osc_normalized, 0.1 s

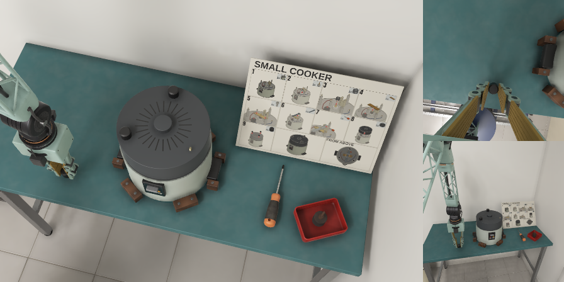R 611 -129 789, 0 0 -100, 1 -100 0, 29. Base. Camera 168 -679 2141, 43 10 -90, 24 -97 0

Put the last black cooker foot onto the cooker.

[0.004, -0.014, 0.148, 0.000, 0.000, 0.000, 1.00, 0.000, 0.000, 0.000]
